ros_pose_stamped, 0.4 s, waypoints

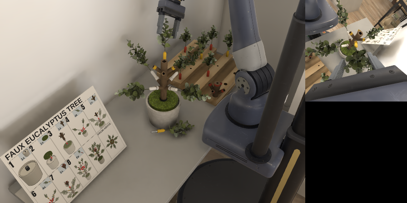R 462 -26 363, -24 64 -73, 38 75 54, 70. Base. Camera -217 965 1173, 43 -56 -71, -80 -60 -1
pose: {position: {x: 0.4619, y: -0.0257, z: 0.3626}, orientation: {x: -0.143, y: -0.918, z: -0.321, w: 0.183}}
gripper: {position: 0.0696}
base: {forward: 0.0000, left: 0.0000, turn_left: 0.000}

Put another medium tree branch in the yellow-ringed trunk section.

pose: {position: {x: 0.4619, y: -0.0257, z: 0.3627}, orientation: {x: -0.143, y: -0.918, z: -0.321, w: 0.182}}
gripper: {position: 0.0922}
base: {forward: 0.0001, left: -0.0001, turn_left: 0.000}
